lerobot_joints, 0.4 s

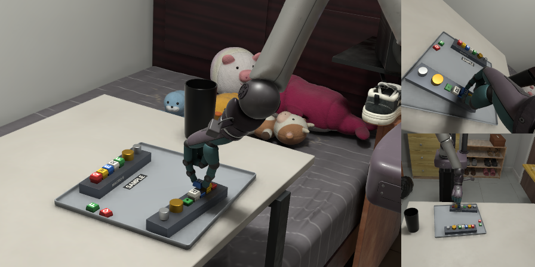R joints 12 50 33 121 49 -38 -47, 496 111 67, 0 0 -100, 100 -6 0, 6, tips 15 33 125, 15 63 125, 7 44 71, -10 40 63, -21 39 57. Torso joints 812. Base. Camera -109 1058 675, 49 -77 -41, -83 -56 5
{"j1.pos": 12.0, "j2.pos": 49.9, "j3.pos": 33.4, "j4.pos": 121.0, "j5.pos": 49.2, "j6.pos": -38.4, "j7.pos": -46.9, "grip.pos": 6, "thumb_x.pos": 15.1, "thumb_y.pos": 32.6, "thumb_z.pos": 124.5, "index_x.pos": 15.2, "index_y.pos": 62.9, "index_z.pos": 125.0, "middle_x.pos": 6.6, "middle_y.pos": 43.6, "middle_z.pos": 71.0, "ring_x.pos": -9.9, "ring_y.pos": 40.3, "ring_z.pos": 63.1, "little_x.pos": -21.3, "little_y.pos": 39.3, "little_z.pos": 56.9, "t1.pos": 812.1, "forward.pos": 0.0, "left.pos": 0.0, "turn_left.pos": 0.0}

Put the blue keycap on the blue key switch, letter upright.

{"j1.pos": 12.0, "j2.pos": 51.5, "j3.pos": 33.3, "j4.pos": 120.9, "j5.pos": 47.5, "j6.pos": -39.5, "j7.pos": -45.7, "grip.pos": 2, "thumb_x.pos": 15.1, "thumb_y.pos": 35.1, "thumb_z.pos": 123.8, "index_x.pos": 15.3, "index_y.pos": 60.9, "index_z.pos": 124.5, "middle_x.pos": 6.5, "middle_y.pos": 43.5, "middle_z.pos": 71.4, "ring_x.pos": -10.0, "ring_y.pos": 40.4, "ring_z.pos": 63.5, "little_x.pos": -20.8, "little_y.pos": 39.3, "little_z.pos": 57.3, "t1.pos": 812.0, "forward.pos": 0.0, "left.pos": 0.0, "turn_left.pos": 0.0}
